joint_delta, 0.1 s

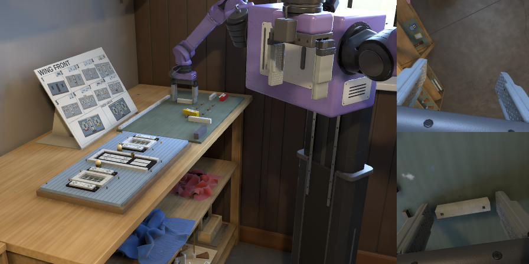R joints 63 127 59 77 114 54 -119, -11 -739 28, 0 0 -100, 57 -82 0, 86. L joints 164 62 41 114 -14 -121 81, 401 301 395, 0 0 -100, 0 100 0, 94. Torso joints 824. Base. Camera 947 816 600, -51 -77 -37, -83 55 -1

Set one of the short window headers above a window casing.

R500500500500500500500460 B500500500
